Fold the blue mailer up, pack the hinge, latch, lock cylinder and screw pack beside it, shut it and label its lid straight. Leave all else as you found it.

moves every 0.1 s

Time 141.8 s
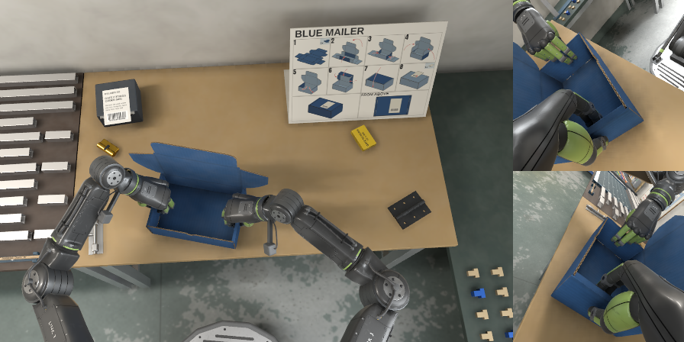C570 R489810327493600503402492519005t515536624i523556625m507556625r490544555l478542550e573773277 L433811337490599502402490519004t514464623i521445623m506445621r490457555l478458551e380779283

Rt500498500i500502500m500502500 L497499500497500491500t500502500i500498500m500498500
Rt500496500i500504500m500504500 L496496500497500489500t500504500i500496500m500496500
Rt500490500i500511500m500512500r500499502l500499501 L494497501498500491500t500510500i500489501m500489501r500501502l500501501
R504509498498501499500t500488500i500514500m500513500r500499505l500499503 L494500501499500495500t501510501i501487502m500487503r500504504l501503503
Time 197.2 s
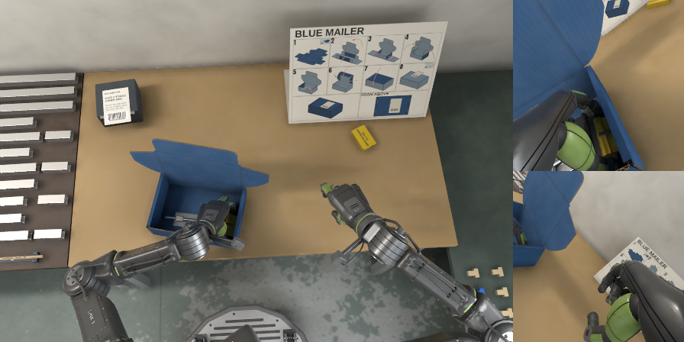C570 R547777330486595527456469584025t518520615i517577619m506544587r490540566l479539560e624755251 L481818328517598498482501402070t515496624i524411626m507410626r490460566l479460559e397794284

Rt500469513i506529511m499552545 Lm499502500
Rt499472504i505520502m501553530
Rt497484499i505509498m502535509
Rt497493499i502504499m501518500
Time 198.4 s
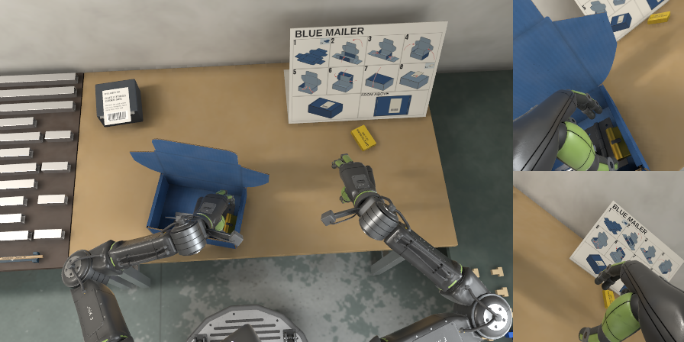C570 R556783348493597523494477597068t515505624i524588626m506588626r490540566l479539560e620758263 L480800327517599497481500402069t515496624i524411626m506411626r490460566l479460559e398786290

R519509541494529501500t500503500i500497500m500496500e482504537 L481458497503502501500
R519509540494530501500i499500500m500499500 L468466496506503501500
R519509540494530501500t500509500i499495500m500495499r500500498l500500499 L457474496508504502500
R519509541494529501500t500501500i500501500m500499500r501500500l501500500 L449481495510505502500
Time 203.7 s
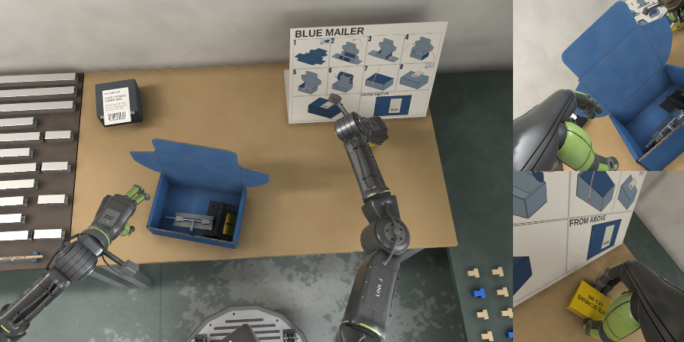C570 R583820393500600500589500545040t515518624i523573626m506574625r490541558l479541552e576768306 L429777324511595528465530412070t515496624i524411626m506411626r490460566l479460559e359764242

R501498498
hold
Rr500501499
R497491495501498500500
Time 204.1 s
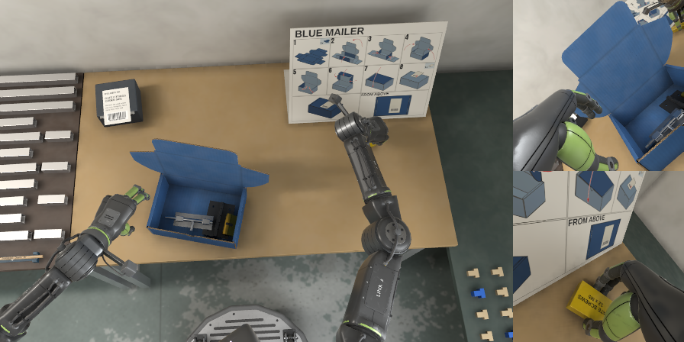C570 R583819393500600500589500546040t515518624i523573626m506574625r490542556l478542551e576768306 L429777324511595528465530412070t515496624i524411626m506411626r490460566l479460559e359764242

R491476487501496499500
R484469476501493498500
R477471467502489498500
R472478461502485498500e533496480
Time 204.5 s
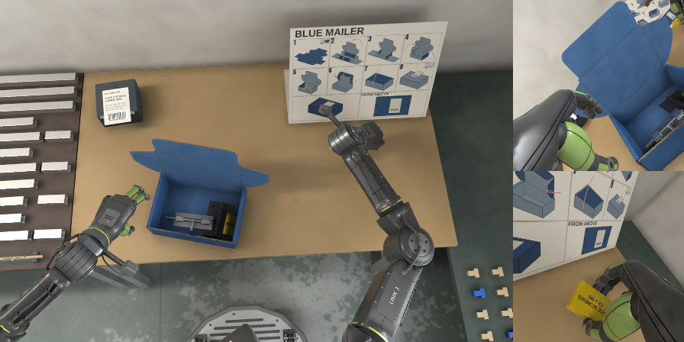C570 R575807382503600504582496557040t515518624i523573626m506574625r490542556l478542551e588767300 L429777324511595528465530412070t515496624i524411626m506411626r490460566l479460559e359764242

R467484456503482497500
R465488453503481496500
R463489451503480496500
R464488450503479497500
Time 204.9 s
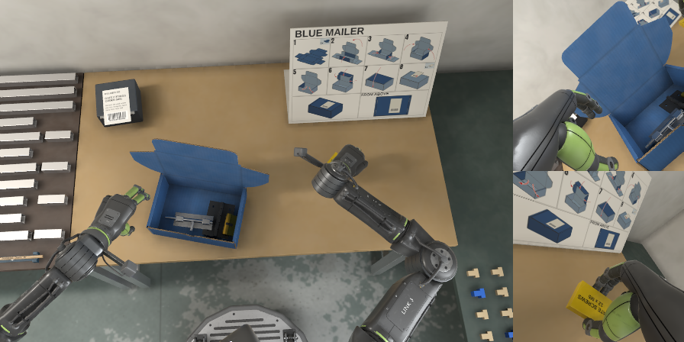C570 R559802362507599511561487578040t515518624i523573626m506574625r490542556l478542551e600767291 L429777324511595528464530412070t515496624i524411626m506411626r490460566l479460559e359764242

R466488449502479498500e515495486
R469488449500481499500
R471488451497483500500
R470490456495486500500
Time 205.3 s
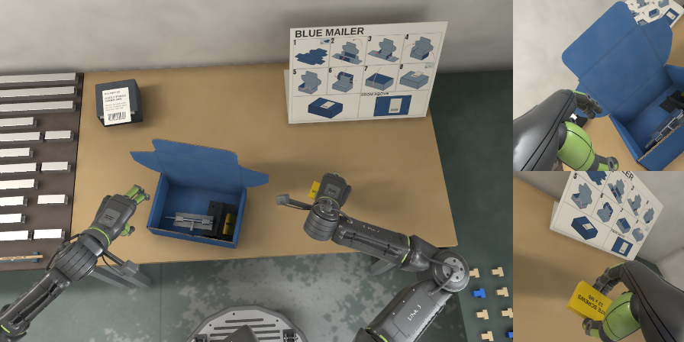C570 R545797341505599512538487592040t515518624i523573626m506574625r490542556l478542551e605765286 L429777324511595528464530412070t515496624i524411626m506411626r490460566l479460559e359764242

R464492465495489501500
R456493476495492502500e475487525
R447495487496494501500e465472534
R442496495497496501500e455464537
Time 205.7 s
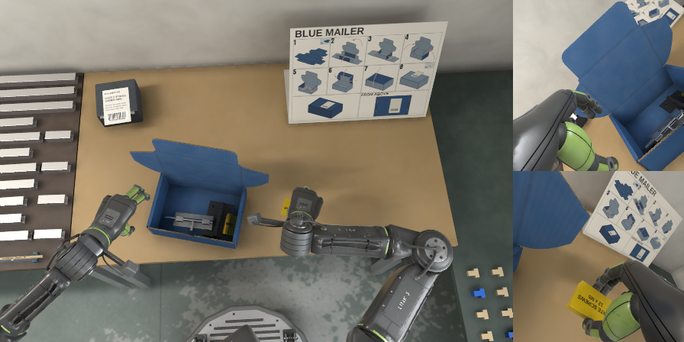C570 R524795332502600506528493596040t515518624i523573626m506574625r490542556l478542551e595759296 L429777324511595528465530412070t515496624i524411626m506411626r490460566l479460559e359764242

R440496497497497501500e448459532
R440495498498497501500e444459526 Le499499499
R440496497498497501500e442468520
R440496498498497501500e441476515
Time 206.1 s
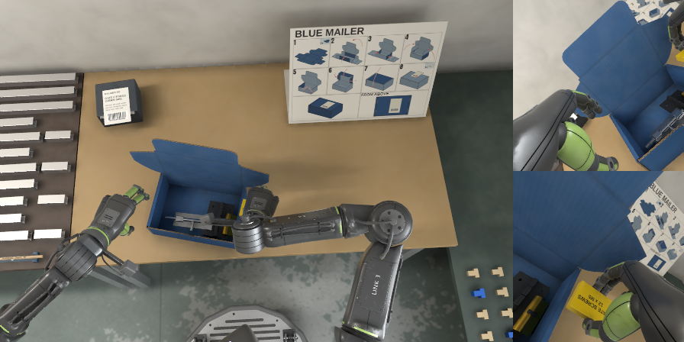C570 R497794331501600503523497597040t515518624i523573626m506574625r490542556l478542551e571743308 L428777324511595528465530412070t515496624i524411626m506411626r490460566l479460559e359763242

R441497498498497501500e442485510
R441496498499497501500
R441496497499497501500
R450496497499497501500
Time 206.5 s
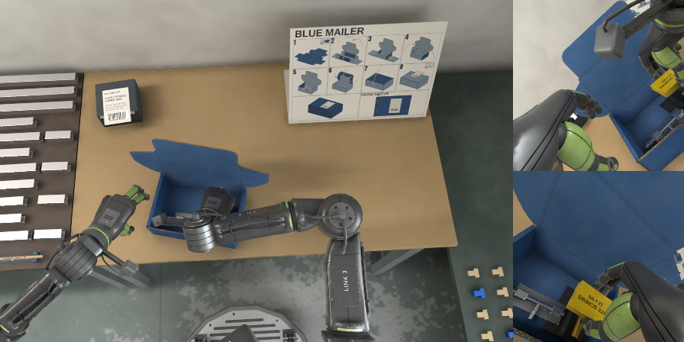C570 R471793330501600500519500598040t515518624i523573626m506574625r490542556l478542551e545739311 L428777324511595528465530412070t515496624i524411626m506411626r490460566l479460559e359764242

R474498498
R495499499
hold
R503498500500500501500
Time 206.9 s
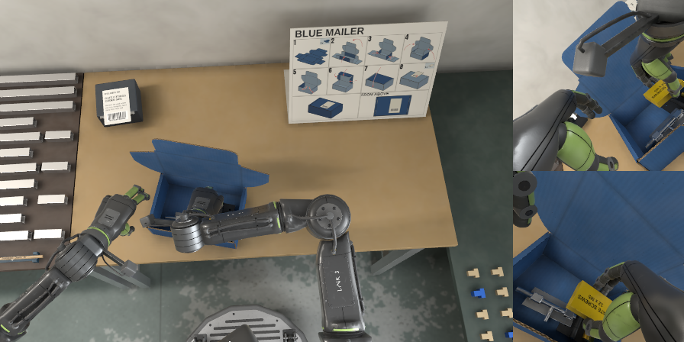C570 R467793330500600500518500598040t515518624i523573626m506574625r490542556l478542551e539740311 L429777324511595528464530412070t515496624i524411626m506411626r490460566l479460559e359764243

R501504499
R499518498
R499530497e496514502
R500534498e497516502
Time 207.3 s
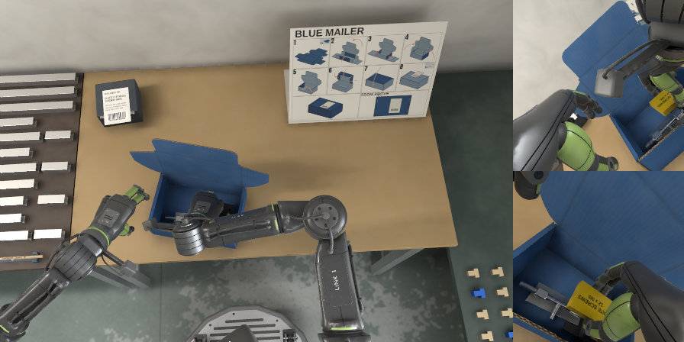C570 R466802330500600500518500598040t515518624i523573626m506574625r490542556l478542551e538744312 L428777324511595528465530412070t515496624i524411626m506411626r490460566l479460559e359763242

R501531499t500512498i500494499m500494498r500501499e495515501
R501524499
R501516499
R501512499
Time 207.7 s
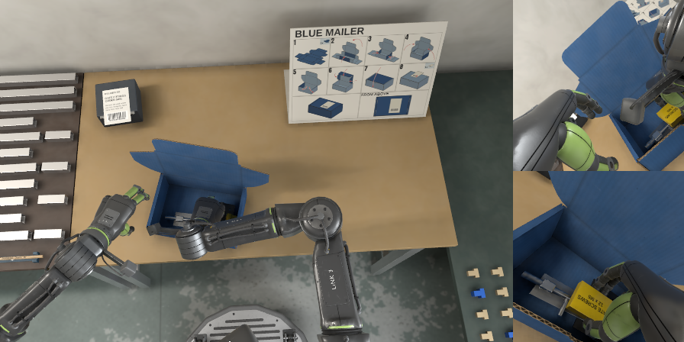C570 R466813330500600500518500598040t515518624i524573626m506573625r490543556l478542551e537749312 L428777324511595528465530412070t515496624i524411626m506411626r490460566l479460559e359764242

R501509499
R501504499
R501501499
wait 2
Rt500507499i500497499m500496499
Rt500501500i500499500m500499500
Rt500498500i500502500m500502500
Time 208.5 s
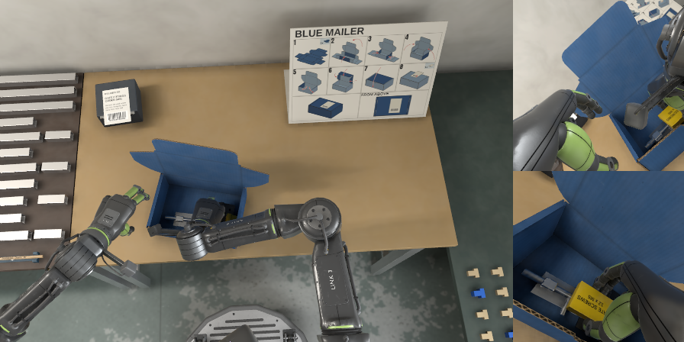C570 R466814330500600500518500598041t515517624i524574625m506574625r490543556l478542551e537751312 L428777324511595528465530412070t515496624i524411626m506411626r490460566l479460559e359764242

R501501499t500497500i500504500m500504500
Rt500493500i500509500m500508500r500499501l500499501
Rt500494500r500499502l500499504
Rt500497500i500504500r500498506l500499503
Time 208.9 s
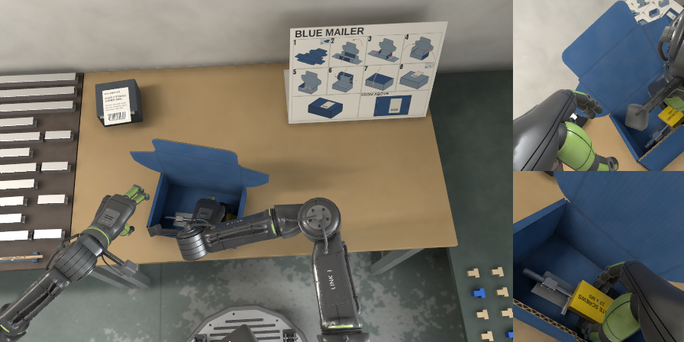C570 R466815330500600500518500598055t515511624i524582625m506581625r490542557l478541553e537751312 L428777324511595528465530412070t515496624i524411626m506411626r490460566l479460559e359764242

Rr500499504l501499506
Rl501499504
Rr500500502l501499504
hold
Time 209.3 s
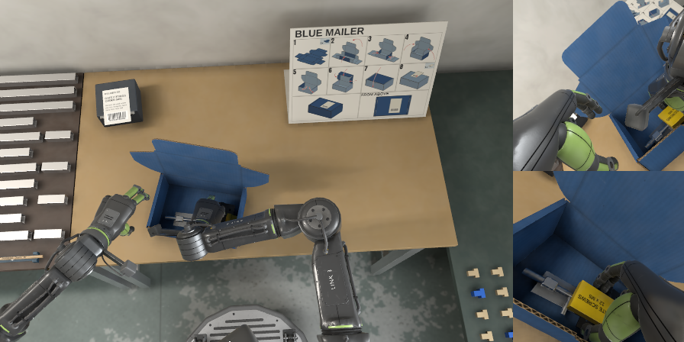C570 R466815330500600500518500598057t515511624i524582625m506582625r490541562l479539559e537751312 L428777324511595528465530412070t515496624i524411626m506411626r490460566l479460559e359764242

Rr500500502
Rr500500502
R501493499r500500502
R501480499r500500502
R501467500
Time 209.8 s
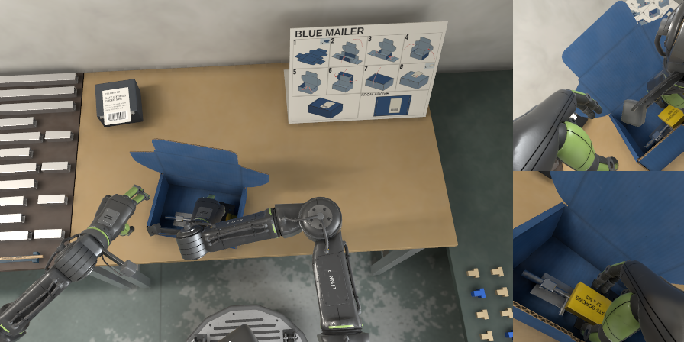C570 R466811330500600500518500598057t515511624i524582625m506582625r490541565l479539560e537749312 L428777324511595528465530412070t515496624i524411626m506411626r490460566l479460559e359764242

R503461499
R508460499501498500500e510476498
R518462499502496501500e521476498
R529468499503494501500e535482498
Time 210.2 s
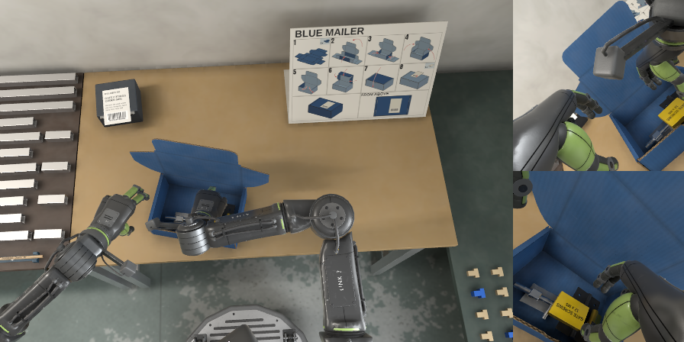C570 R470794330499600502516498599057t515511624i524582625m506582625r490541565l479539560e543740311 L428777324511595528465530412070t515496624i524411626m506411626r490460566l479460559e359763242

R541477499504491501500e549488496
R550484499505488501500e560492491
R555488498506487501500e568497485
R557490498506487501500e571503478
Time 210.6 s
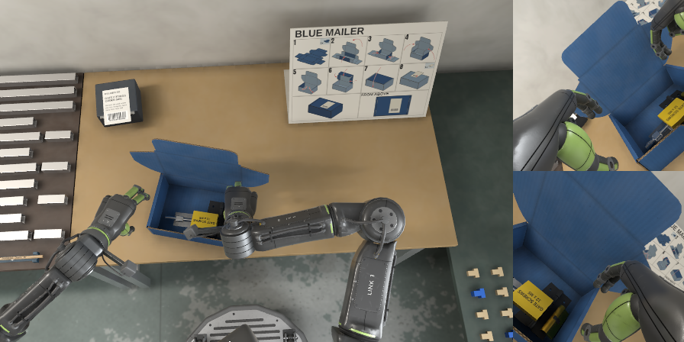C570 R490786330497600509499491600057t515511624i524582625m506582625r490541565l479539560e569736307 L429777324511595528464530412070t515496624i524411626m506411626r490460566l479460559e359764242

R557490498506486501500e574505468
R557491498506486501500e573509458
R557491499506487501500e570515449
R557490499506487501500e565517439
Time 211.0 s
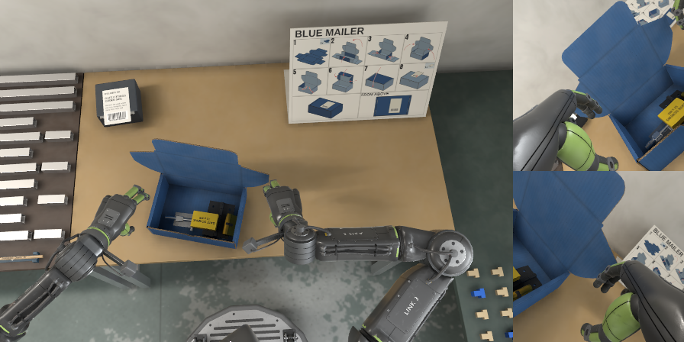C570 R515782330493598518479481596057t515511624i524582625m506582625r490541565l479539560e601740290 L428777324511595528465530412070t515496624i524411626m506411626r490460566l479460559e359763242

R558490499507487501500e559519429
R558490499507486501500e546519425
R558490499506486501500
R548491499505489501500
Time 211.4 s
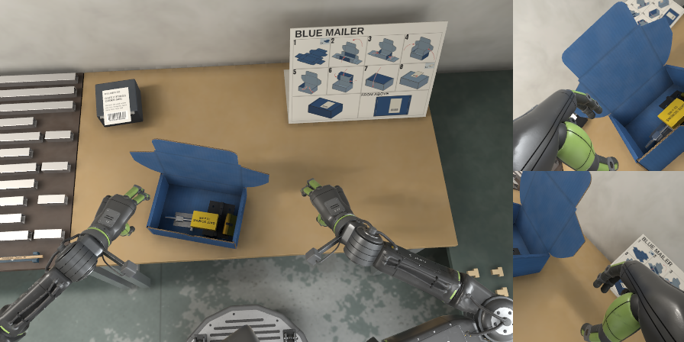C570 R540778330487596525460472587057t515511624i524582625m506582625r490541565l479539560e622749258 L429777324511595528464530412070t515496624i524411626m506411626r490460566l479460559e359763242

R526495500503494501500
R507498501
hold
hold
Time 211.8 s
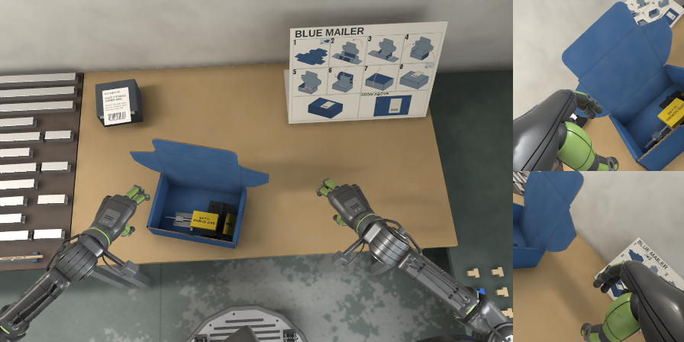C570 R547777330485595527455469584057t515511624i524582625m506582625r490541565l479539560e624751249 L429777324511595528465530412070t515496624i524411626m506411626r490460566l479460559e359763242

hold
hold
R500500500
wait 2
R500500500
B499505497
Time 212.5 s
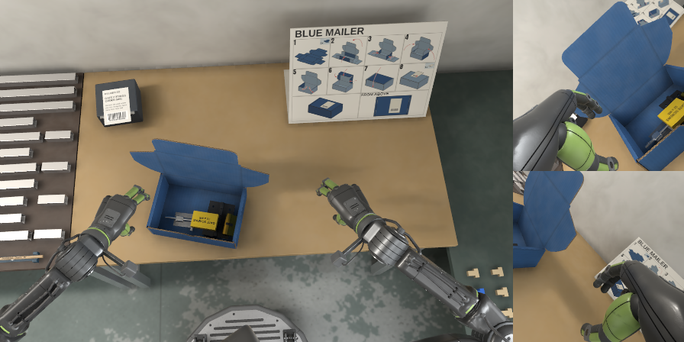C570 R547777330485595527455469584057t515511624i524582625m506582625r490541565l479539560e624751250 L429777324511595528464530412070t515496624i524411626m506411626r490460566l479460559e359763242

B497516490
B494529482
B491541475
B489550469
